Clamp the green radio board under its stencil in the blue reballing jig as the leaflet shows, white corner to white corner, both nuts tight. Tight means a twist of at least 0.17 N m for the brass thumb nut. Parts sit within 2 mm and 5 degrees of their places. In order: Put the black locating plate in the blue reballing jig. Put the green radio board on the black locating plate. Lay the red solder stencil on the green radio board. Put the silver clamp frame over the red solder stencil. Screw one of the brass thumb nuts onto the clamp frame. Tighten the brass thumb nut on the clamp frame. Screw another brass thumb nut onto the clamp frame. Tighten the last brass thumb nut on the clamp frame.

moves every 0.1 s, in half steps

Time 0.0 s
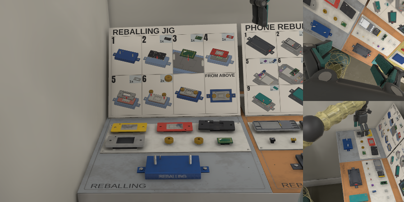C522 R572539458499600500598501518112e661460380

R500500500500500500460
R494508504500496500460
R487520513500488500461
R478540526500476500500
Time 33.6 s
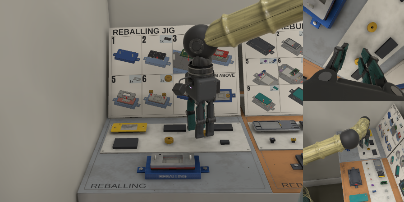C522 R528610476500600500469500595040e628508428

R516498527500412500500e523534510
R518500527500406500500e523534510
R518500527500408500500e519534511
R516500525500414500500e517530509
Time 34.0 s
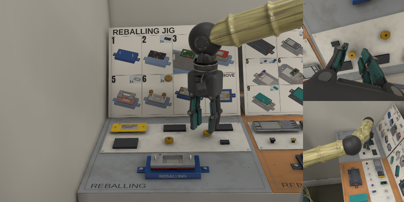C522 R532610483500600500412500547040e633516430

R511500519500434500500e512522505
R509502511500458500500e508514503
R502500506502478500500e504508502
hold
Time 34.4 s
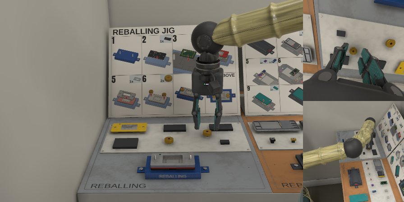C522 R534610485500600500402500520040e635519431

R500500498
hold
hold
R500504500
R500510500500500500494
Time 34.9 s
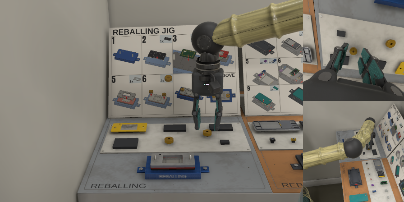C522 R534611485500600500402500520040e635519431

R500518500
R502524500
R502522500
R500516498
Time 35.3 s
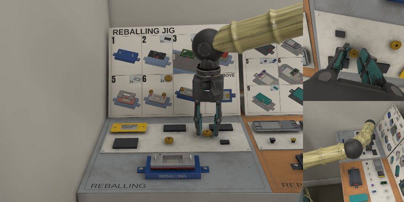C522 R534615485500600500402500520034e635521431

hold
R500502500
R500500500500500500484
hold
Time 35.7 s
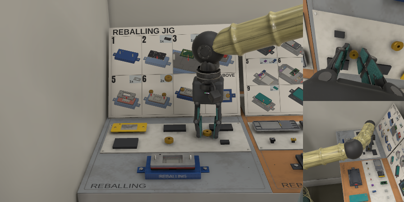C522 R534617485500600500402500520033e635522432

hold
hold
hold
R500498500500500500494
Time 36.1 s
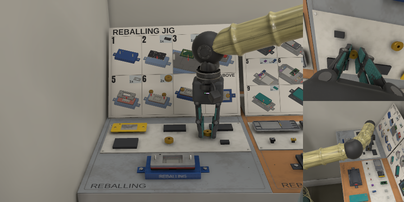C522 R534617485500600500402500520022e635522432

hold
hold
hold
R500490500
R498478500
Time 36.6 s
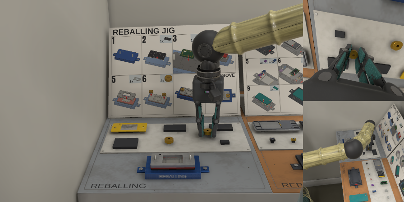C522 R534615485500600500402500520022e635521431

R498462496500504500500e504482494
R495452488500508500500e503476492
R488458469500524500500e501470490
R480470447500544498500e495464488
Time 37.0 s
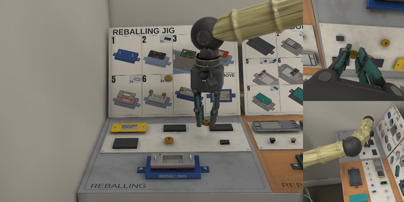C522 R532606480500600500406500534022e636516430

R471486424500562498500e487460487
R464494410500574500500e481454485
R463500402500578500500e475452484
R463500404498580500500e469450482
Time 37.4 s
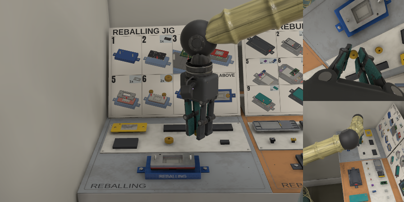C522 R525605463500600501432500574022e631506426

R464500408498578500500e465450480
R468500416500570500500e465452480
R476500436500552500500e471464486
R485500459498534500500
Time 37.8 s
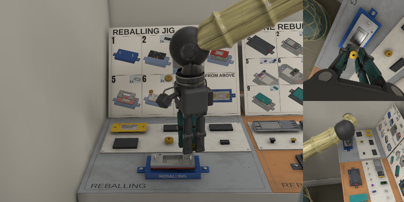C522 R518605444501600501480500598022e624495422

R493500482498518500500
R498500496
hold
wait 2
R500502498
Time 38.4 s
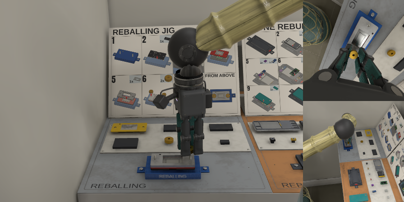C522 R517605443501600500485500599022e622494422

R500506498
R500508498
R500510500
R500510500
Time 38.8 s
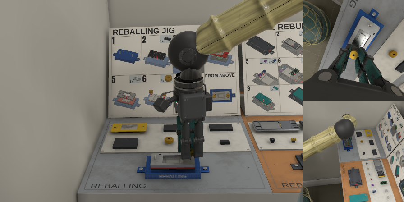C522 R517607443501600500485500599022e622495422

R500510500500500502500
R500508500
hold
hold
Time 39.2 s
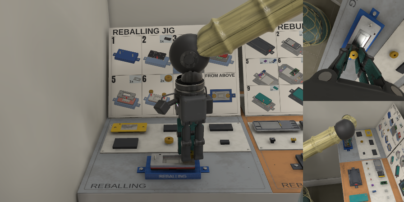C522 R517609443500600500485500599022e622495422

R500502500500546500500e487484491
R500502500500594500500e475464480
R500502498502608498500e466456474
R500502500502610498500
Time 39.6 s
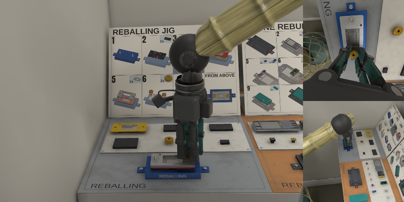C522 R517609443500600500539500592022e618489419

R500502500500610500500e458452469
R500502500500602500500
R500502500500562498500e473472480
R502502500502520498510
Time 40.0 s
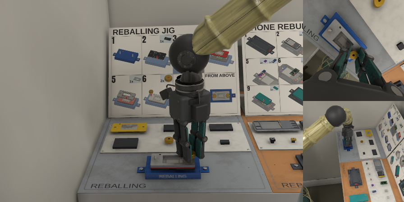C522 R517609443500600500589500545022e610480413

R506502502500502500506
R509502507
R496500524
R483498539
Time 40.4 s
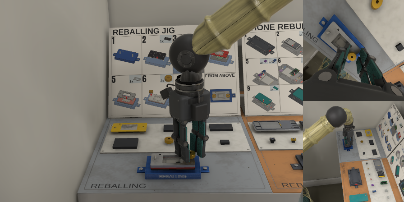C522 R517609444500600499589501545030e610481414

R478498528e483514509
R482500501e484504501
R498500474502500500500e495490492
R513498457e509480485
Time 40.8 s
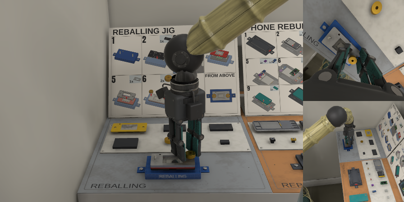C522 R515609445500600500589500545029e608482414

R520498446e515476483
R521498450e515478485
R522496472
R518496499
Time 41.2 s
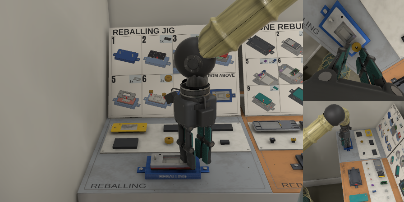C522 R520609437500600500589500545028e611478411

R504498526
R487500545
R478500554e485526519
R479500550
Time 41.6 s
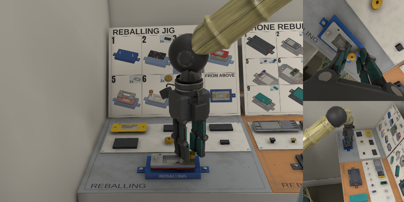C522 R516609446500600499589501545030e610481414

R480502527
R482502501
R496500474
R513498457
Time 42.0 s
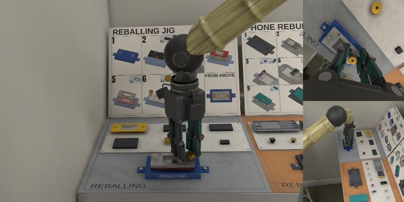C522 R515609445500600500589500545029e607482414

R520498446e515478485
R521498450e519482487
R520498473
R518498499
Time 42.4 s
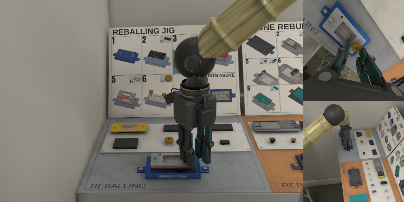C522 R519609437500600501589500545028e611478411

R504500526
R487502543
R480502554e487526519
R479500552e485526519
